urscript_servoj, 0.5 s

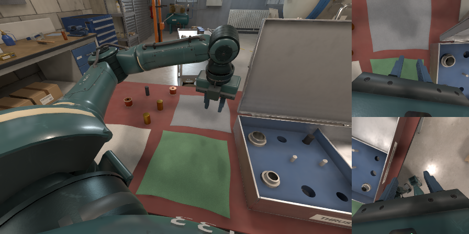R joints 133 64 -111 129 -75 91 -98, 358 -257 170, 17 -6 -98, -35 -94 -1, 68. L joints 93 52 -78 113 82 -100 77, 462 232 134, 25 9 -96, 31 -95 -1, 34. Torso joints 278. Base. Head 43 40. Camera 91 58 415, 56 52 -64, 68 -73 0
servoj([2.3137, 1.1252, -1.9360, 2.2491, -1.3138, 1.5947, -1.7108]) # right
rq_move(98) # right
servoj([1.6199, 0.9110, -1.3571, 1.9738, 1.4297, -1.7419, 1.3406]) # left
rq_move(177) # left
set_torso([0.278])
set_base([0.000, 0.000, 0.0000])
set_head([0.7514, 0.6988])

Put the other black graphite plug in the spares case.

servoj([1.5802, 1.1651, -1.3163, 1.9184, 1.4332, -1.7251, 1.1375]) # left
set_base([0.000, 0.000, -0.0002])
set_head([0.7504, 0.6989])
